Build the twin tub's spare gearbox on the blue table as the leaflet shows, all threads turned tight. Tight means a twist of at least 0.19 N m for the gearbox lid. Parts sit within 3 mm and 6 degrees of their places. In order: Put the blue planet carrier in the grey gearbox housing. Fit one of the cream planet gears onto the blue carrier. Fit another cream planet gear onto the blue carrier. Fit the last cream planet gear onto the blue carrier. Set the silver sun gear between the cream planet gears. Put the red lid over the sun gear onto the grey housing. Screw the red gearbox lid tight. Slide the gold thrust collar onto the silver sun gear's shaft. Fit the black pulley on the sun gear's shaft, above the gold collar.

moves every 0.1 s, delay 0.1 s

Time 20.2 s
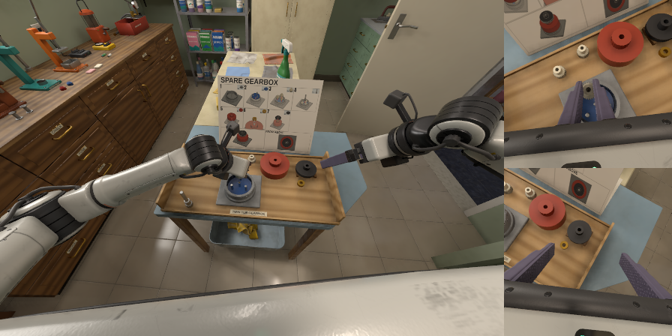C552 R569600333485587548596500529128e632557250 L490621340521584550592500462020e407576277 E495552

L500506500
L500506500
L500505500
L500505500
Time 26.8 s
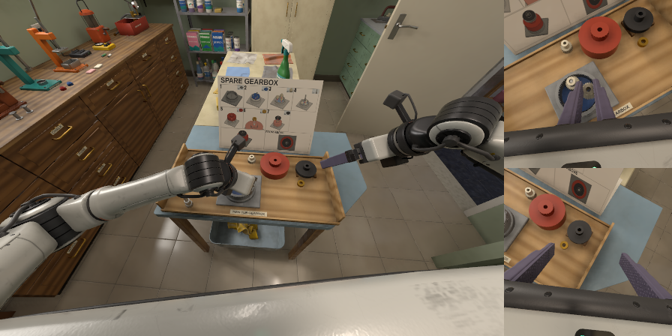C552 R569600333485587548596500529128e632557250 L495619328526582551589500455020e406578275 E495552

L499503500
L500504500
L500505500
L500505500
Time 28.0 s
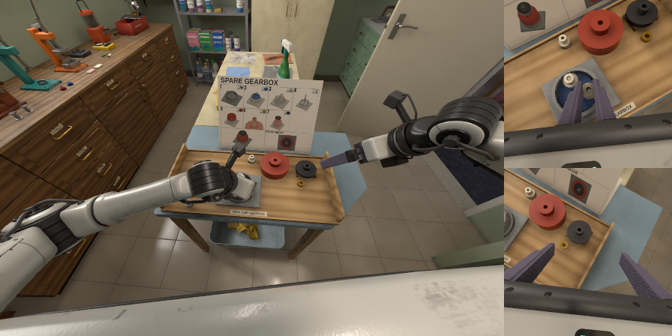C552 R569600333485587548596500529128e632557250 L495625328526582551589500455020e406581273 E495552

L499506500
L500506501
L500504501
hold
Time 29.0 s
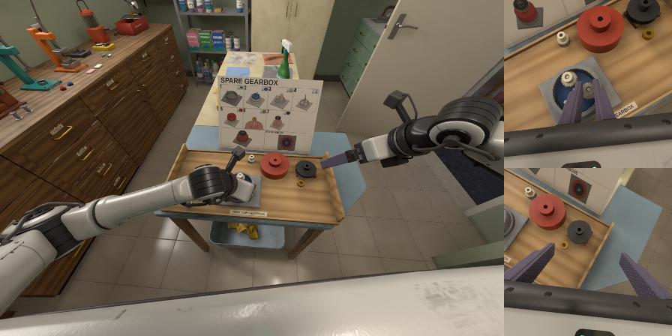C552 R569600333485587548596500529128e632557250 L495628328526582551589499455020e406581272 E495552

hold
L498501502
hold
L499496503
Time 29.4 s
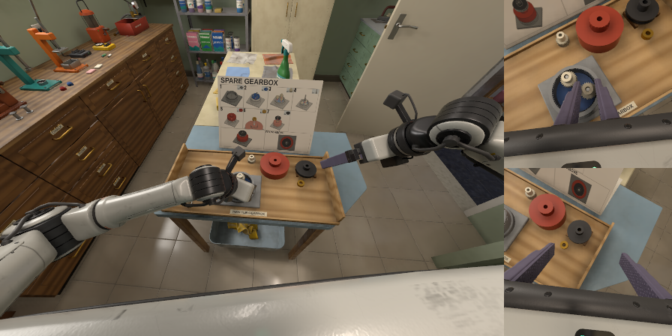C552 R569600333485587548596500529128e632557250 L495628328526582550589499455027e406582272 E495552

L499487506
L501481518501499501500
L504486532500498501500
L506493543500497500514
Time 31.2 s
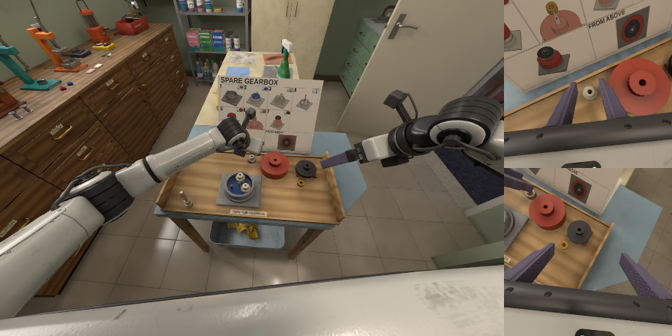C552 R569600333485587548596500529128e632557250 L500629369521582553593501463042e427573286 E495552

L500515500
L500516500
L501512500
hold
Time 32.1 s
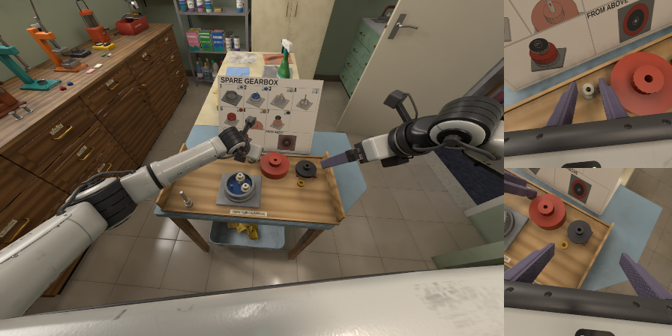C552 R569600333485587548596500529128e632557250 L500635369522582554593500463042e428576285 E495552

hold
L500500500500500500477
hold
L500494499
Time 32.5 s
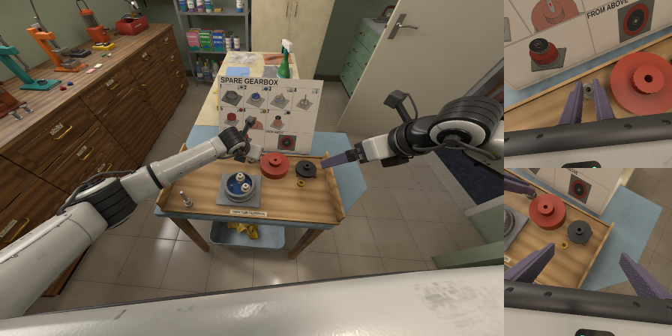C552 R569600333485587548596500529128e632557250 L500635369522582554593500463019e428576285 E495552

L499485498
L497473494
L494465487
L490464478
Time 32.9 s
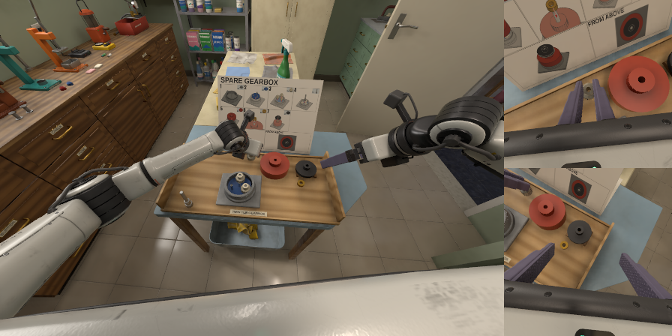C552 R569600333485587548596500529128e632557250 L499624366522581554593500463019e423573285 E495552

L485472468
L482483460499499500500
L480494456
L479500455
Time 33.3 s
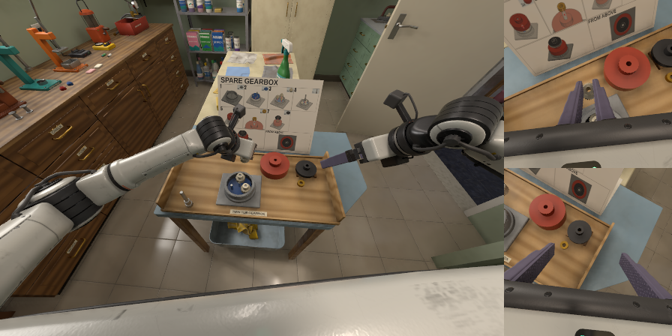C552 R569600333485587548596500529128e632557250 L491616350521581554593500463019e410573281 E495552

L480502454
L482502459
L485502467
L490505477
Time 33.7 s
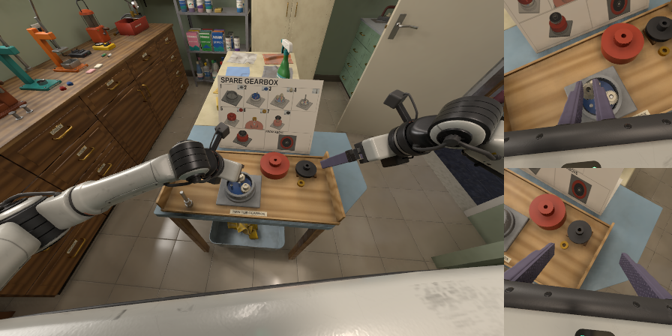C552 R569600333485587548596500529128e632557250 L483616333522581554593500463019e399576272 E495552

L495509489
L498510496
hold
hold
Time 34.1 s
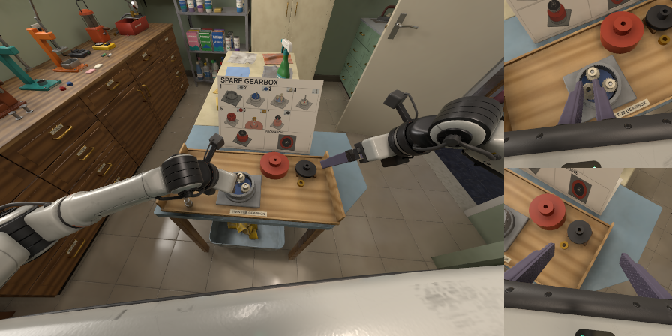C552 R569600333485587548596500529128e632557250 L482619329521582554593500463019e397577270 E495552

hold
L501500500
L501501500
L501503500
L500505500
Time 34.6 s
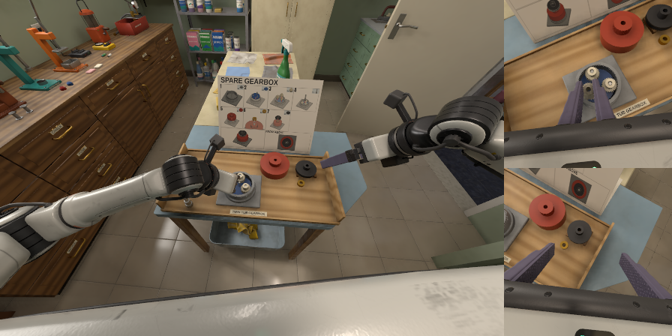C552 R569600333485587548596500529128e632557250 L482620329521582554593500463019e398577270 E495552

L500505500
L500505500
L500506500
L500506500
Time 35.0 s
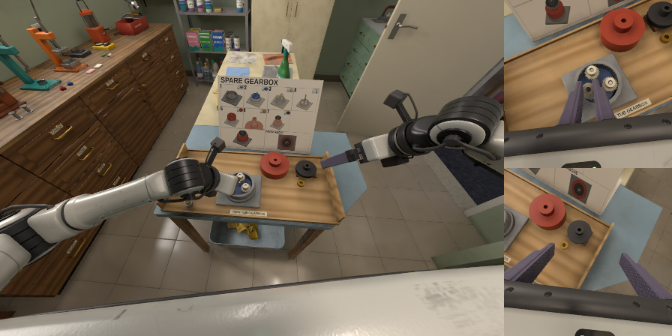C552 R569600333485587548596500529128e632557250 L482622330521582553593500463019e398578269 E495552

L500505500
L500504500
L500505500
L500505500
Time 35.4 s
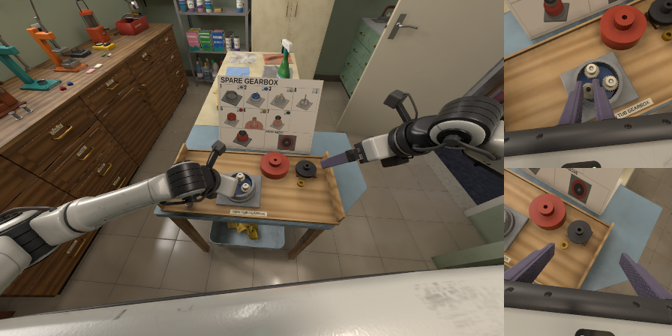C552 R569600333485587548596500529128e632557250 L482624330521582554593500463019e398579268 E495552

L500505500
L500505500
L500506500
L500506500
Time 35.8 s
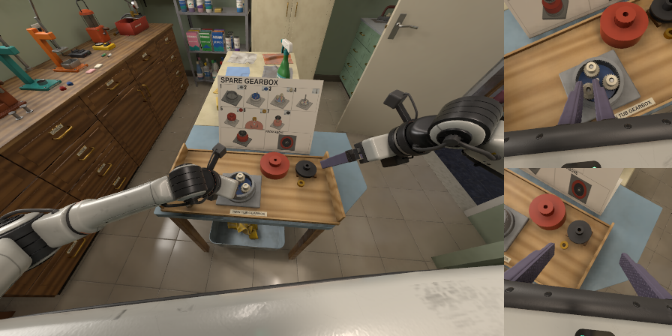C552 R569600333485587548596500529128e632557250 L482627330521582553593500463019e398580268 E495552

L500504500
hold
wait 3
L500500499
hold
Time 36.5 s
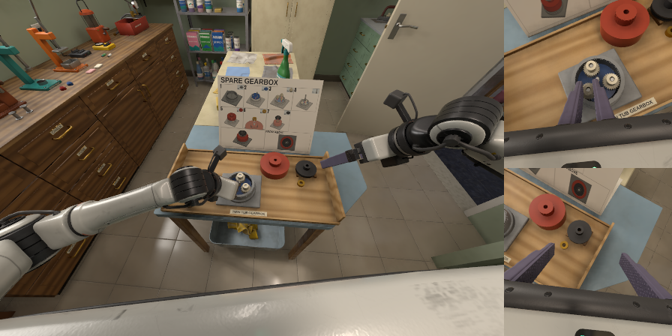C552 R569600333485587548596500529128e632557250 L482628329521582554593500463019e398580267 E495552

hold
hold
L500500500500499500510
L500500500500499500509
L500500500500500500500
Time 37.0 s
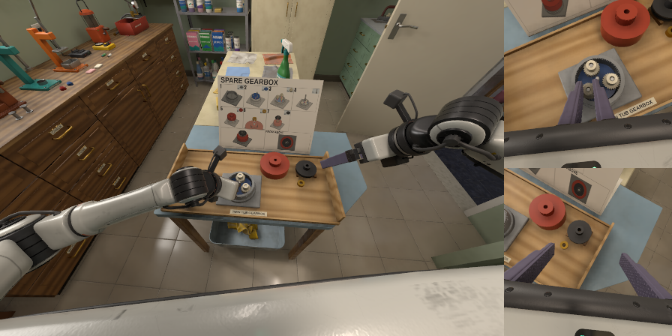C552 R569600333485587548596500529128e632557250 L482628329521582554593500464019e398580267 E495552

hold
hold
hold
L498496500
L494489498499499500500e495492503
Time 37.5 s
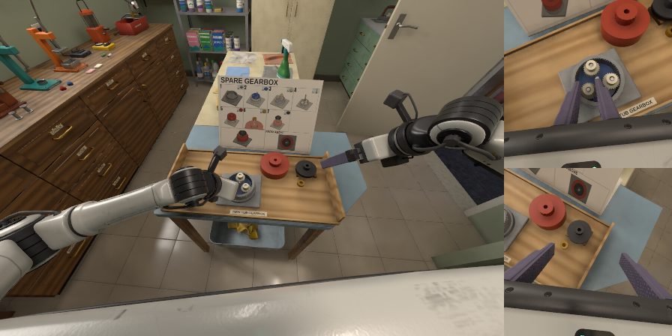C552 R569600333485587548596500529128e632557250 L482628329521582554593500464028e398580267 E495552

L484485495498496500500e490489500
L470485492497492501500
L460485490496490501510
L456484488495489501500
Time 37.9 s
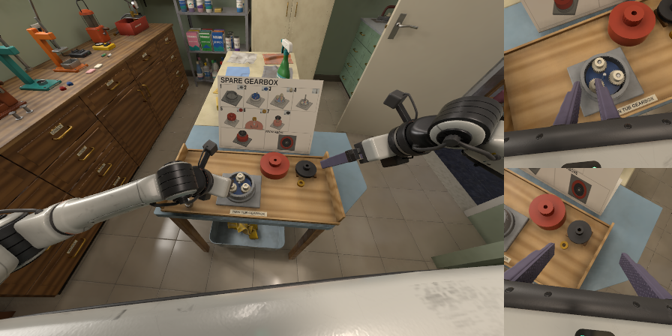C552 R569600333485587548596500529128e632557250 L473621327516584552596499472028e391575265 E495552

L455484488495489501500
L455484488495489501500
L458484488495489502500
L462486489495490502500
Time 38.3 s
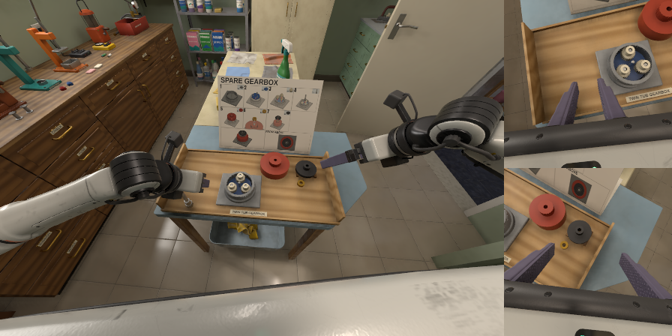C552 R569600333485587548596500529128e632557250 L453614321507587548599499488038e380568258 E495552

L472493493496493501500
L485504496498496500500
L494508498
hold
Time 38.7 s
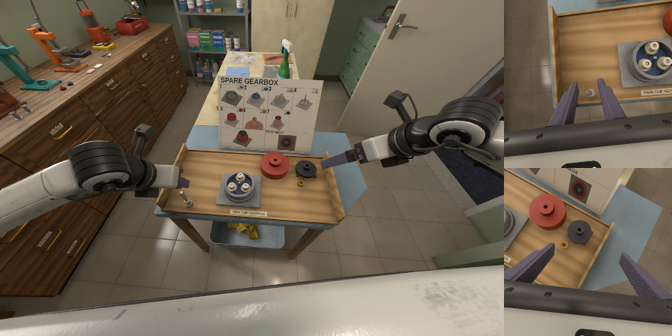C552 R569600333485587548596500529128e632557250 L443613318502590544600499497038e376566253 E495552

L500501500500500501500
hold
hold
L501510499
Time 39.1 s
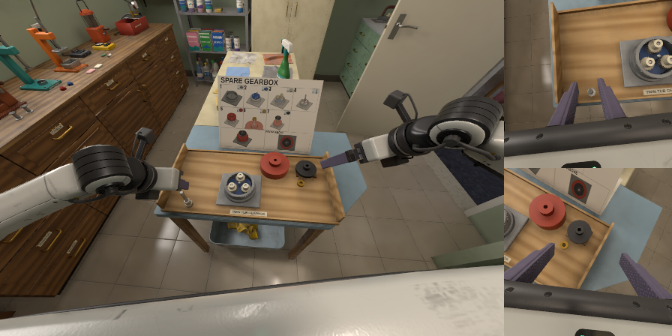C552 R569600333485587548596500529128e632557250 L443613318501590544600500497038e377566253 E495552

L502520498
L502525498e500506495
L501525499
L500523499
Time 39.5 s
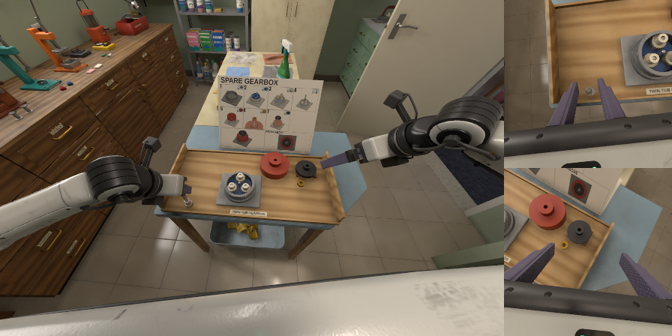C552 R569600333485587548596500529128e632557250 L443622318501590544600500497038e377569251 E495552

L500518500
L500510500
hold
hold
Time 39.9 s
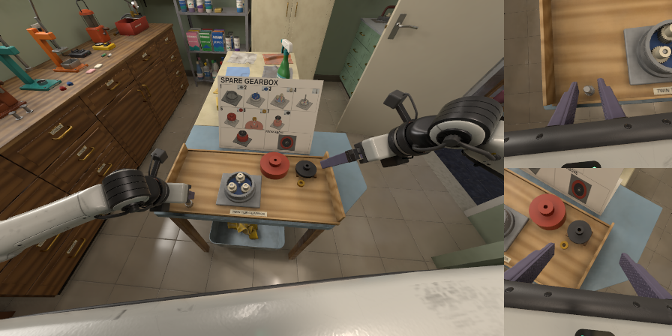C552 R569600333485587548596500529128e632557250 L443628318501590544600500497038e377571250 E495552

L500500500500500500462
hold
hold
hold
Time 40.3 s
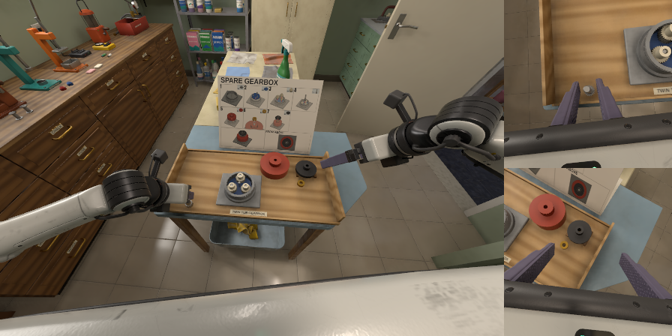C552 R569600333485587548596500529128e632557250 L443628318501590544600500497012e377571250 E495552

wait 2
L501498500
L504490501500501500500
L508479503500503500500
L517470506500506500500
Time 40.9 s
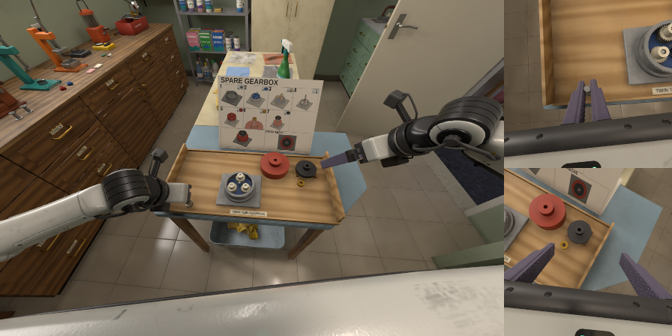C552 R569600333485587548596500529128e632557250 L444625318501590544600500496011e378570252 E495552

L527465509500508500500
L536466512500510500500
L541471514500511500500
L546481516500511500500
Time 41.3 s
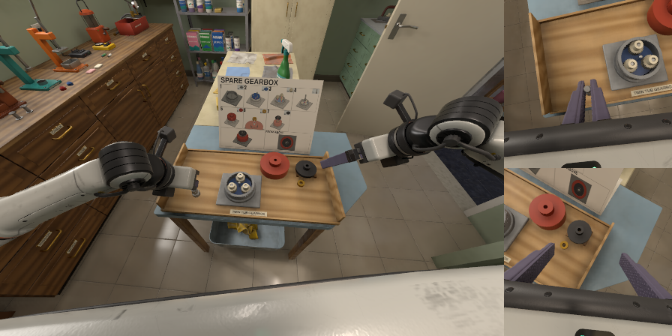C552 R569600333485587548596500529128e632557250 L457611322507590544599500483011e387568266 E495552

L549491517500511500500
L550497517500510499500e535499529
L548500516501510499500
L539504512501508499500
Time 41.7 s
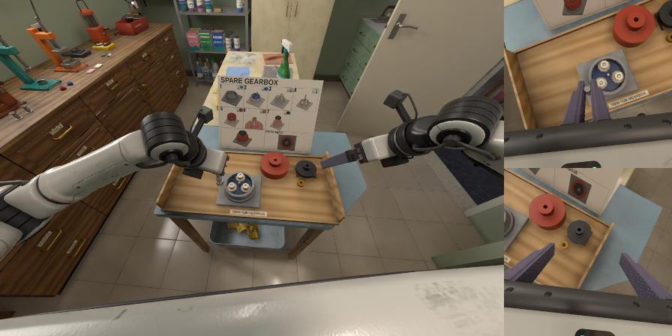C552 R569600333485587548596500529128e632557250 L479607329514590541595500468011e403568280 E495552

L528508509500506499500
L514511505500504500500
L505512502
L500508500
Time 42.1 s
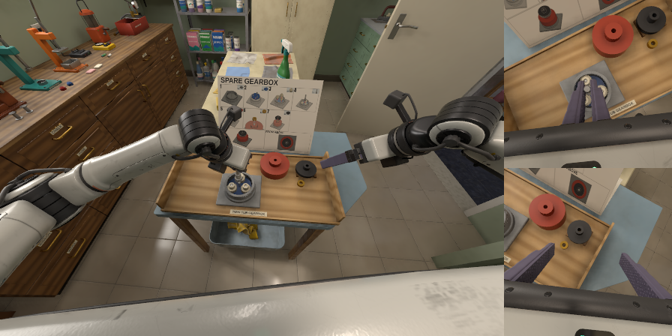C552 R569600333485587548596500529128e632557250 L489611333517590540592500460011e409570282 E495552

hold
hold
hold
L500500499
L500501499
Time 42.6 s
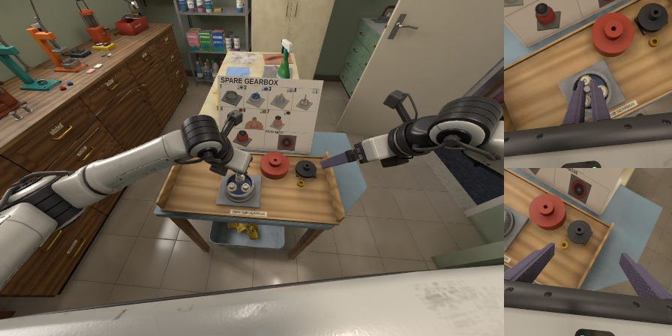C552 R569600333485587548596500529128e632557250 L489613333518590540592500460011e408570281 E495552

L500503499
L500504499
L500505500
L500505500
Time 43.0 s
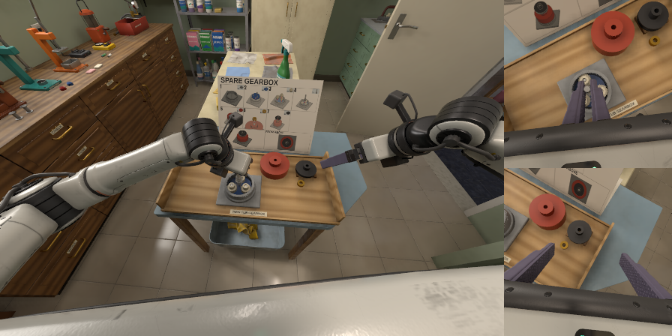C552 R569600333485587548596500529128e632557250 L489614332517590540592500460011e408571281 E495552

L500505500
L500505500
L500505500
L500504500
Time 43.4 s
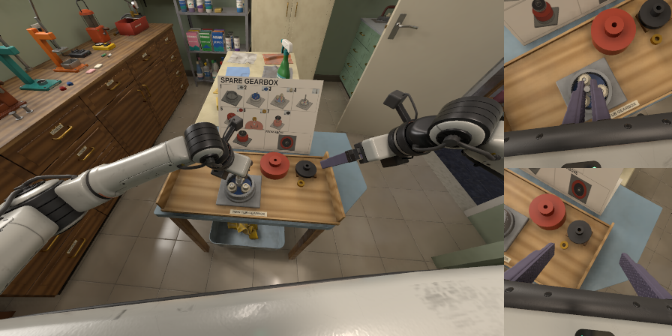C552 R569600333485587548596500529128e632557250 L489617332517590540592500460011e408572280 E495552

L500504500
L500505500
L500505500
L499505500
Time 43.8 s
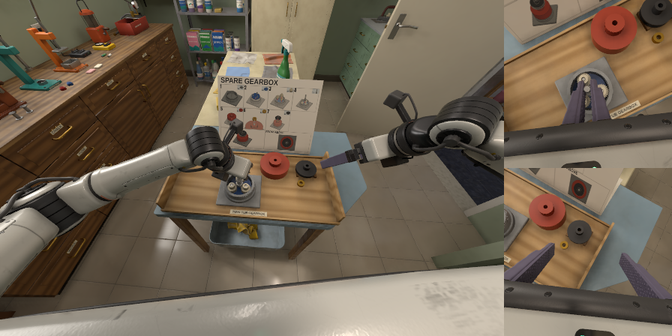C552 R569600333485587548596500529128e632557250 L489619332517590540592500460011e408573280 E495552

L500505500
L500505500
L500504499
hold
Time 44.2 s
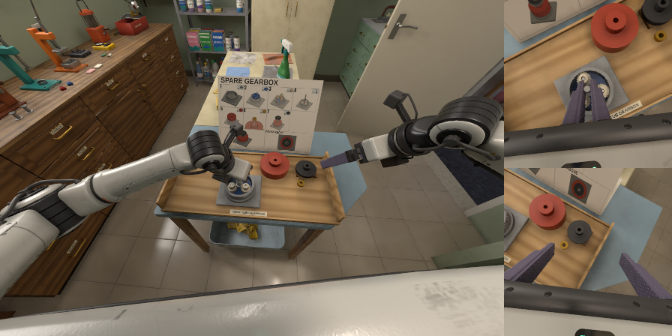C552 R569600333485587548596500529128e632557250 L489621332518590540592500460011e408574279 E495552

hold
L500500500
hold
L500500500500500500519
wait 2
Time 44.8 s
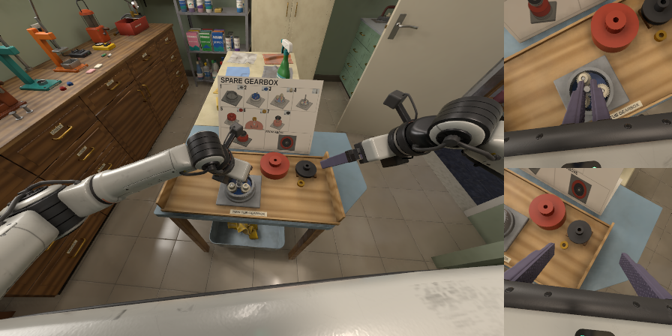C552 R569600333485587548596500529128e632557250 L489621332518590541592500460014e408574279 E495552

hold
hold
hold
R496502502500496499460 L500495500
R489505505499490497460 L500485500
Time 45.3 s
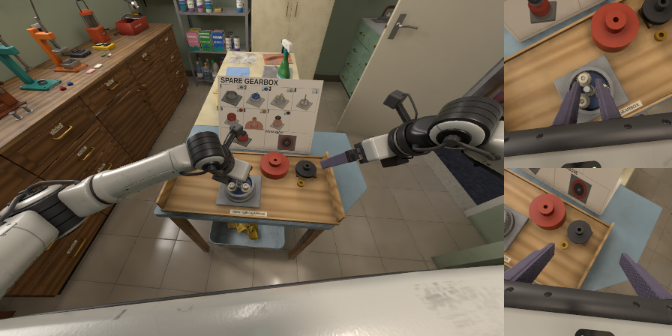C552 R569600333485587547595500530128e631557250 L489621332518590541592500460030e408574279 E495552

R484508508497486495460 L500476500
R481509510497483494460 L498471500500499500500
R480509510497482494467 L487473498500498500500
R480508510497482494500 L470481495500496500500
